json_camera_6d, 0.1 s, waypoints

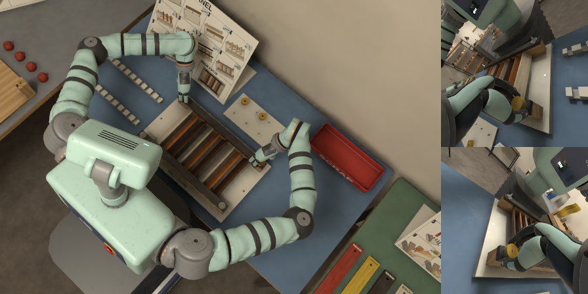R 138 51 1467, -5 32 95, -95 29 -15, 27, tips 13 19 105, 20 58 105, 5 57 105. L -132 -185 1532, -5 32 95, -8 -95 31, 26, tips 15 -21 104, 20 -59 105, 5 -59 105. Base. Camera 2305, 5 -32 -95
{"right": {"position": [0.138, 0.051, 1.467], "rotation": [0.323, 0.902, -0.286, -0.945, 0.290, -0.150], "gripper": 0.027, "thumb": [0.013, 0.019, 0.105], "index": [0.020, 0.058, 0.105], "middle": [0.005, 0.057, 0.105]}, "left": {"position": [-0.132, -0.185, 1.532], "rotation": [-0.995, 0.063, -0.075, -0.083, -0.947, 0.311], "gripper": 0.026, "thumb": [0.015, -0.021, 0.104], "index": [0.020, -0.059, 0.105], "middle": [0.005, -0.059, 0.105]}, "base": [0.000, 0.000, 0.000]}

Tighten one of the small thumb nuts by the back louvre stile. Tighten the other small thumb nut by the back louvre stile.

{"right": {"position": [0.137, 0.049, 1.466], "rotation": [0.822, 0.550, -0.145, -0.567, 0.770, -0.292], "gripper": 0.029, "thumb": [0.013, 0.018, 0.105], "index": [0.020, 0.059, 0.105], "middle": [0.005, 0.059, 0.105]}, "left": {"position": [-0.134, -0.187, 1.532], "rotation": [-0.755, 0.608, -0.245, -0.654, -0.727, 0.208], "gripper": 0.026, "thumb": [0.014, -0.020, 0.104], "index": [0.019, -0.059, 0.105], "middle": [0.005, -0.059, 0.105]}, "base": [0.001, 0.000, 0.001]}
